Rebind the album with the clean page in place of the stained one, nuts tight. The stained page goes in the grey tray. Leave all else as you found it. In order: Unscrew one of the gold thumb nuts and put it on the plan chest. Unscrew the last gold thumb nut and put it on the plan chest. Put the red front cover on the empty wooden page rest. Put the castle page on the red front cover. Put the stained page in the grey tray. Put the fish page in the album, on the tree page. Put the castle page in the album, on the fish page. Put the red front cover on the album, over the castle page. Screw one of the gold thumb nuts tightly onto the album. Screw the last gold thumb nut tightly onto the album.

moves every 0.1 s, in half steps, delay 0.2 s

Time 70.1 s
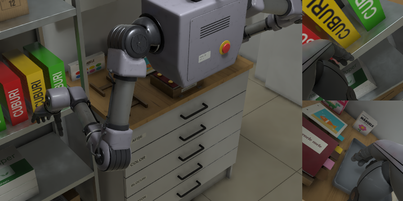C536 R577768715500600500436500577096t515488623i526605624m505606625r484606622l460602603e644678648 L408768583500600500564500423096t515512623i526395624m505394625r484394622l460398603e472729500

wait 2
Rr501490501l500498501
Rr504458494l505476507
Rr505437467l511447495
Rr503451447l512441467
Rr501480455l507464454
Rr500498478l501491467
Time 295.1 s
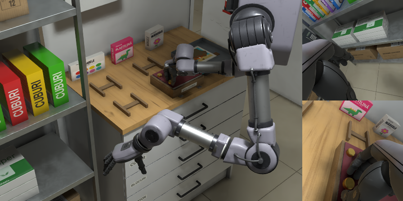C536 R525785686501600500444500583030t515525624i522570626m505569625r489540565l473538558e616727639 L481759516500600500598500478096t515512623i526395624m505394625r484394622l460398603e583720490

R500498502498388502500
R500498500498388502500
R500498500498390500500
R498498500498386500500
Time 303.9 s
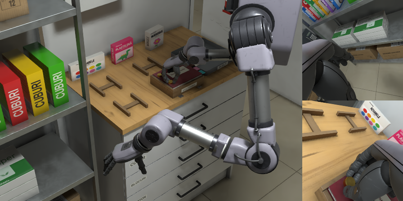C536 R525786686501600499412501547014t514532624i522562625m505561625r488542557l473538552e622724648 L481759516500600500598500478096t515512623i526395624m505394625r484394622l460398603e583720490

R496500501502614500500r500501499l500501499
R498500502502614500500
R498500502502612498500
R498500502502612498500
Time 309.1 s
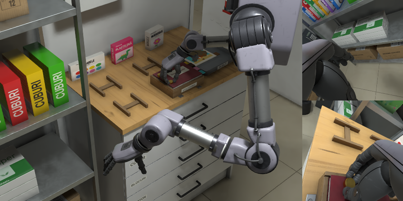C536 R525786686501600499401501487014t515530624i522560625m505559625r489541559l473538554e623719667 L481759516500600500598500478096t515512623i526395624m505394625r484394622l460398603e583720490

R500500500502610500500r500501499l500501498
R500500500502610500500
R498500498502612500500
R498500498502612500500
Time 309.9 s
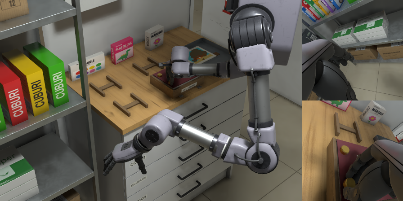C536 R524786686499600500506500600014t514530624i522560625m505559625r488542556l472540551e597729631 L481759516500600500598500478096t515512623i526395624m505394625r484394622l460398603e583720490

R498500500500614498500
R500500498500606498500t501508498i500496499m500495498
R500500498500566498500t501503500i500499500m500498500
R498498498500524498500t500499500i500501500m500501500
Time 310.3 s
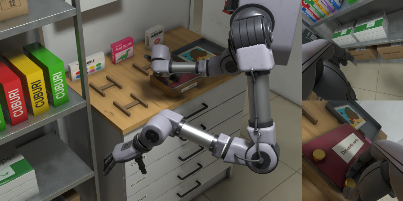C536 R525786686499600500571500570014t514530624i522560625m505559625r488542556l472540551e581728636 L481759516500600500598500478096t515512623i526395624m505394625r484394622l460398603e583720490

R500496498
R500494498500492500500t500499500i500501500
R500494498500454500500t500499500m500500499
R500498498500414500500t500497500i500502500m500502500
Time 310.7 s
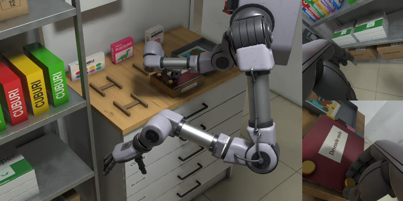C536 R525785686500600501588500547018t514529624i522562625m505561626r488542556l472540551e575727640 L481759516500600500598500478096t515512623i526395624m505394625r484394622l460398603e583720490

R502500500500392500500t501495500i501506499m500507499r500499503l500499502
R500500500500388500500t501497500i501507499m500508499r500499505l500499504
R502500500500388500500i500505500m500505500r500498506l501498505
R502500500500388502500i500501501r500499505l500499505
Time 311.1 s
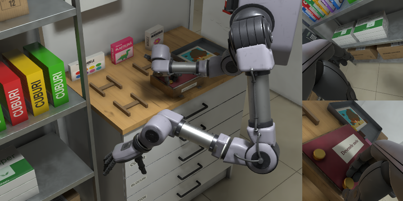C536 R524785686500600500543500590026t515525624i522566625m505566625r488542558l473539552e592729632 L481759516500600500598500478096t515512623i526395624m505394625r484394622l460398603e583720490

R500500502500388502500r500499504l500499504
R500500502500388502500r500500503l500500503
R500500502500390502500
R502500502498388502500
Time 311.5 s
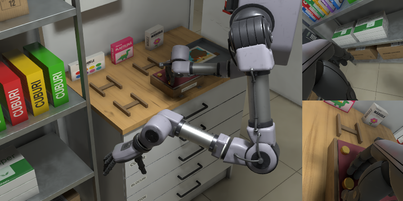C536 R525785686501600500462500593029t515525624i522569626m505569625r489540565l473537558e612728635 L481759516500600500598500478096t515512623i526395624m505394625r484394622l460398603e583720490

R500498500498390502500
R498498500498388502500
R498500500496388503500
R500500502496390501500
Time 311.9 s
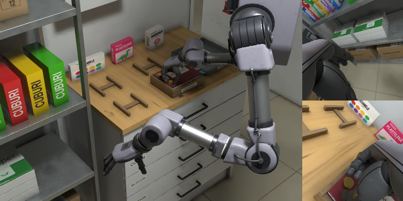C536 R525785686501600501406500534029t515525624i522569626m505569625r489540566l473538559e624722655 L481759516500600500598500478096t515512623i526395624m505394625r484394622l460398603e583720490

R500498500498390500500
R500496500498388500500
R500496500496388499500
R498498500496388499500
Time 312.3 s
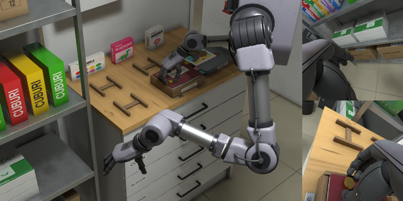C536 R525785686500600501411501454029t515525624i522569626m505569625r489540566l473538559e618716677 L481759516500600500598500478096t515512623i526395624m505394625r484394622l460398603e583720490

R498498500498388498500
R500498500498388498500
R498498500498388498500
R498498500499396496500i500498500m500499500
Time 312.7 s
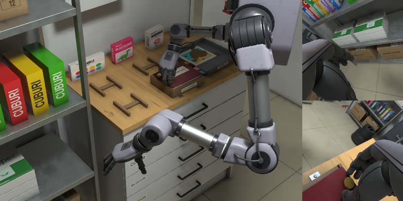C536 R525785686499600501475501403029t515525624i522569626m505569625r489540566l473538559e596718678 L481759516500600500598500478096t515512623i526395624m505394625r484394622l460398603e583720490

R500500498499432496500t500504500i499494500m500495500
R502504498
Ri499494499m500495500
R500502500t500503500i499494499m500495500
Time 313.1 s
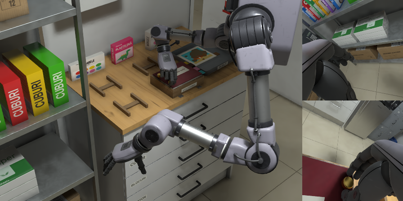C536 R525785686500600500534500406024t515527624i522565626m505566625r489540566l473538559e581720671 L481759516500600500598500478096t515512623i526395624m505394625r484394622l460398603e583720490

Rt500503500i500497500m500495500
Rt500504500i500501500m500495500
R500500500500508500500t500502499i500498499m500499499
R500502500500546500500t501511497i499493498m500495497r500500498l500500499
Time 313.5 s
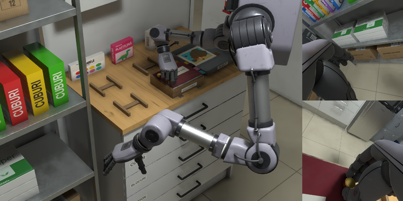C536 R525786686500600500534500406017t515529624i522562626m505562625r489540566l473538559e581720671 L481759516500600500598500478096t515512623i526395624m505394625r484394622l460398603e583720490

R500502500500588500500t502520493i499488496m500491495r500500497l500500497
R502500502500608500500r500500497
R500500500500612500500t504521493i499488496m500490496r500500497l500500498
R500500498500614502500t505524491i499487495m500489495r500500497l500500498
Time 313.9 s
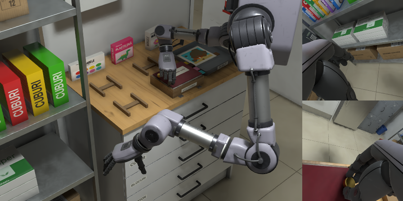C536 R525786686501600500503500400014t514531624i522561625m505560624r489540564l473538558e590719675 L481759516500600500598500478096t515512623i526395624m505394625r484394622l460398603e583720490

R502500498498614502500t505525490i499486495r500500497l500500498
R502500498498612502500m500489495r500501497l500500498
R500500498500610502500r500501497l500501498
R500500498500612502500
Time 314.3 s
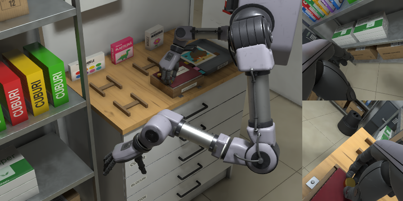C536 R525786686501600500421501439013t514532623i522560625m505560624r489540560l473538555e617716676 L481759516500600500598500478096t515512623i526395624m505394625r484394622l460398603e583720490

R500500498502614502500r500501498l500501498
R498500498502614502500
R498500498502612502500
R498500500502614500500r500501499l500501499
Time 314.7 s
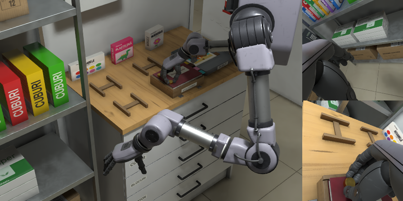C536 R525786686500600499401501517013t514532623i522560625m505560625r488542557l473539552e623723654 L481759516500600500598500478096t515512623i526395624m505394625r484394622l460398603e583720490

R498500500502612500500
R498500500502612500500
R498500500502614500500
R498500500502614498500
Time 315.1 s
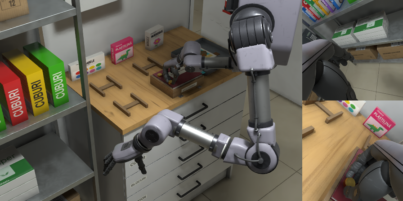C536 R525786686499600499446500584013t514532623i522560625m505560625r488543556l472540551e612728635 L481759516500600500598500478096t515512623i526395624m505394625r484394622l460398603e583720490

R498500500500612498500
R500500500500614498500
R500500500500614498500
R500500500500612498500
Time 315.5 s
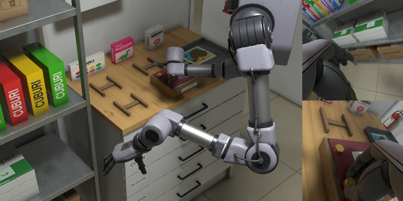C536 R524786686499600500527501596013t514532623i522560625m505560625r488543556l472540551e591729632 L481759516500600500598500478096t515512623i526395624m505394625r484394622l460398603e583720490

R500500500500604498500t504519493i499489496m500491496
R500500500499566496500t501507498i500496499m500497499
R500498500500524498500t500499500i500501500m500501500
R502496498
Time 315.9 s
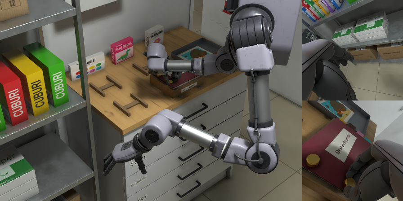C536 R524786686499600501583500556013t514532623i522560625m505560625r488543556l472540551e577727638 L481759516500600500598500478096t515512623i526395624m505394625r484394622l460398603e583720490

R502494498498494498500i500501500m500501500
R500494498498454498500t501500500
R500498500500412500500t500498500i500502500m500503500
R504502497500394502500t500495500i501506500m500507500r500499503l500499502
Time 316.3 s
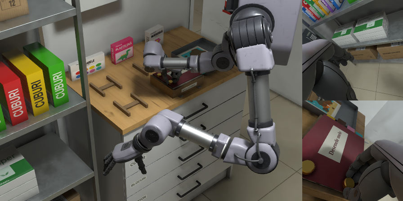C536 R524785686500600500585500552017t514530624i522563625m505562625r488543556l472540551e577727638 L481759516500600500598500478096t515512623i526395624m505394625r484394622l460398603e583720490

R502500500500390502500t501495500i501507499r500499505l500499504
R500498500502388500500t501497501i500504500m500504500r500499505l501498505
R500500500502390502500r500499505l500499505
R500500500500390502500r500499505l500499504
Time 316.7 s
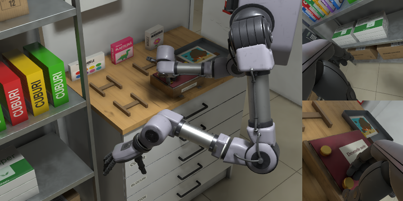C536 R525785686500600499524501597028t514525624i522569625m505569625r488542559l473539554e597729631 L481759516500600500598500478096t515512623i526395624m505394625r484394622l460398603e583720490

R502500502500390502500r500499504l500500503
R500498502500390502500
R500498500498390502500
R500498500498388502500
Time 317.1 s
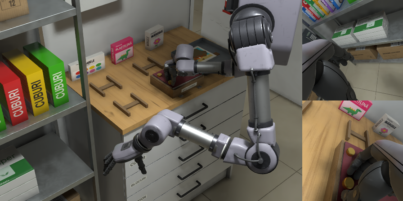C536 R525785686501600500445500584029t515524625i522569625m505569625r489541565l473537559e616727638 L481759516500600500598500478096t515512623i526395624m505394625r484394622l460398603e583720490

R500498502498388502500
R498498502498390502500
R500498500498390500500r500500501
R500498500498390500500
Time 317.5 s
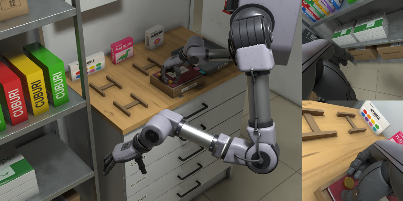C536 R525785686501600500401500516029t515524625i522569625m505569625r489540565l473538559e624721661 L481759516500600500598500478096t515512623i526395624m505394625r484394622l460398603e583720490

R498498500498388500500
R498498500496388501500
R498498500496390499500
R498498500498390498500
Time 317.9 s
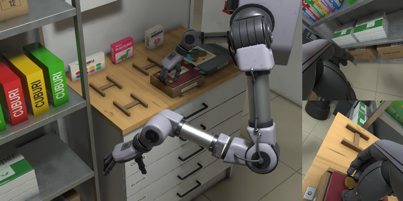C536 R525785686500600501421501439029t515524625i522569625m505569625r489540566l473538559e614716679 L481759516500600500598500478096t515512623i526395624m505394625r484394622l460398603e583720490

R498496500498390498500
R500498500498390498500
R498498500498396498500t500503500i500498500m500499500
R497502496498432498500t500506500i500495500m500495500
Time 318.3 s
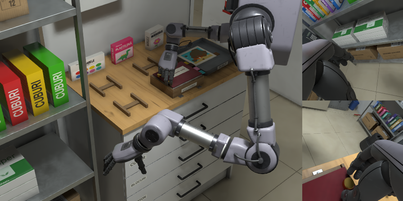C536 R525785686500600501490501401029t515525625i522569625m505569625r489540566l473538559e591719676 L481759516500600500598500478096t515512623i526395624m505394625r484394622l460398603e583720490

R500506498t500506500i500495500
R504506501502496498500t500506500i500495500m500495500
Rt501500500i499495500m500495500
R502502498i499494500m500495500
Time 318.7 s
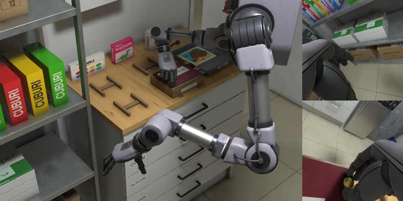C536 R525786686500600499530499405021t514529625i522565625m505565625r489540566l473538559e582720672 L481759516500600500598500478096t515512623i526395624m505394625r484394622l460398603e583720490

Ri500500499m500495500
R500502500500508498500t501503499i500498499m500500499
R500502502500546500500t502514496i499493498m500497498r500500498l500500499
R500502502500588500500t503524492i499487497m500492496r500500497l500500497
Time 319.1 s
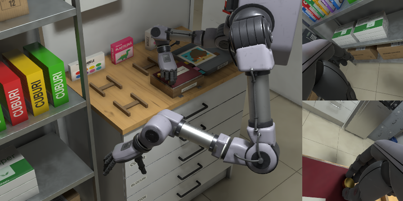C536 R525786686500600500529500404017t514529625i522562625m505560626r489540566l473538559e582720672 L481759516500600500598500478096t515512623i526395624m505394625r484394622l460398603e583720490

R504502499500606500500t503529489i499484495m500488495r500500497
R502502500500608500500i499484494r500500497l500500498
R502502500498612502500t506527490m500489495r500500497l500500498
R502502500498614502500r500500497l500500498
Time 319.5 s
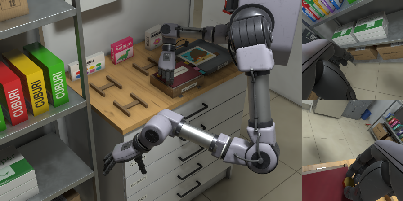C536 R524786686501600501468501405012t512532624i522561626m505559624r489541563l473538557e602717679 L481759516500600500598500478096t515512623i526395624m505394625r484394622l460398603e583720490

R502502500500610502500t508527489r500500497l500500498
R502502498500612502500
R502502498500610502500r500501497l500501498
R501502496500610502500
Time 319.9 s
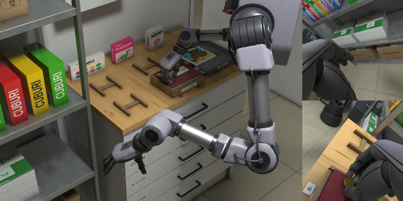C536 R524786686501600500413501451012t512532624i522561625m505558624r489541560l473538555e618716676 L481759516500600500598500478096t515512623i526395624m505394625r484394622l460398603e583720490

R501502496502612500500
R499502496502612500500i499484494r500501499l500501498
R499502496502614500500
R498502498502612500500
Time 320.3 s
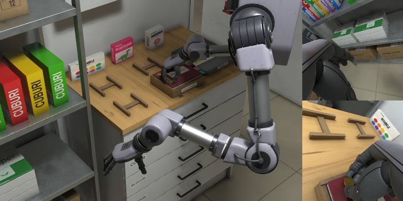C536 R525786686500600499408501540012t514533624i522562626m505558624r488542557l473539553e622724648 L481759516500600500598500478096t515512623i526395624m505394625r484394622l460398603e583720490

R498502498502610500500
R498502498502610500500
R498502498502612500500
R496500499500610498500
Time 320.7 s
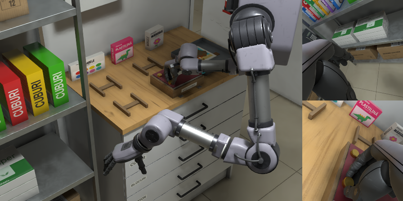C536 R525786686499600500467500594012t514532624i522561625m505557624r488542556l472539551e607728632 L481759516500600500598500478096t515512623i526395624m505394625r484394622l460398603e583720490

R496500501500612498500
R496500501500610500500
R498500500500612500500
R498500500500604498500
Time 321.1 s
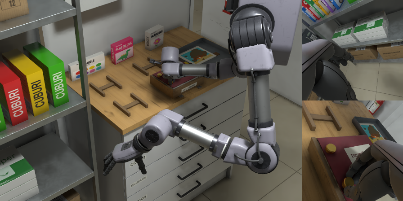C536 R525786686499600500546500589012t513532624i522561625m505558624r488542556l472539551e587729633 L481759516500600500598500478096t515512623i526395624m505394625r484394622l460398603e583720490

R498500500500566498500
R498500502500524498500
hold
hold
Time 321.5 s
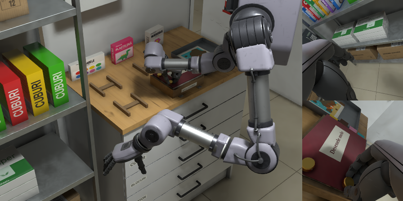C536 R525786686500600501588500548012t513532624i522561625m505558624r488542556l472539551e575727640 L481759516500600500598500478096t515512623i526395624m505394625r484394622l460398603e583720490

Rt506521493i499488496m500492496l500501500
Rt502507498i500496499m500497499
R500496502t500499500i500501500m500501500l500499500
R500494502500494500500l500499500
R498494500500456500500i500501500m500501500
R498498500500414500500t500500499i500501500
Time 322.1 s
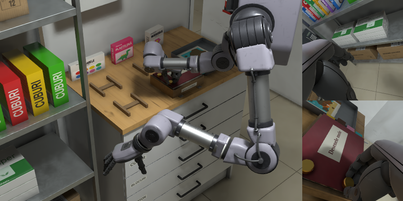C536 R525785686500600501588500548016t513530624i522563626m505559625r488542556l472539551e575727640 L481759516500600500598500478096t515512623i526395624m505394625r484394622l460398603e583720490

R502500500500392500500t500498500i500503500m500502500
R500500500500390502500t501494500i501506500m500508500r500499503l500499502
R500500500500390502500m500509500r500499505l500499504
R502502498500394502500t502503500i500496499m500498500r500498509l500499508
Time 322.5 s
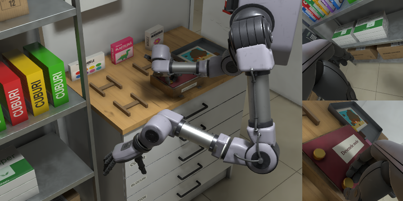C536 R525785686500600500543500590019t513529624i522565626m505561625r488542556l472539551e592729632 L481759516500600500598500478096t515512623i526395624m505394625r484394622l460398603e583720490

R502504500500434502500m500496500
R500506500500476502500t501505500i499494500
Rt501504500i500501500m500496500
Rt500499500m500496500
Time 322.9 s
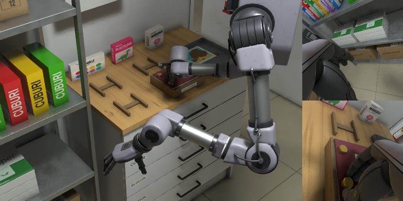C536 R525785686500600500484500599019t515529624i522564625m505563625r489540565l473538559e605729632 L481759516500600500598500478096t515512623i526395624m505394625r484394622l460398603e583720490

R500502500m500496500
Rt501505499i500496500m500499499
Rt501513497i499492499m500496498r500500497l500500498
Ri499493498m500495497
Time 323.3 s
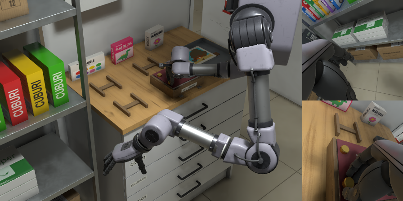C536 R525786686500600500484500599019t515529624i522565625m505561625r489540566l473538559e605729632 L481759516500600500598500478096t515512623i526395624m505394625r484394622l460398603e583720490

R500500500500524500500t502513496i499493497m500494497r500500497l500500497
R500500500500568500500t502515495i499492497m500493497r500500497
R498500500500598500500t503518494i499491497l500500498
R498500500500612498500t504520493i499489497m500492497r500500497l500500498
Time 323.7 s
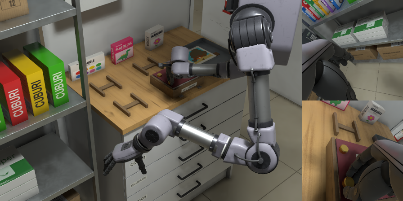C536 R525786686499600500491500600014t514532624i522563625m505559624r489540563l473538557e603729631 L481759516500600500598500478096t515512623i526395624m505394625r484394622l460398603e583720490

R498500500500614498500t506523492i499488496m500491496r500501497l500500498
R500500502500610498500t507525490i499487495m500489495l500501498
R502500500500588498500i499488496r500501498l500501498
R502498500500544498500r500501498l500501498
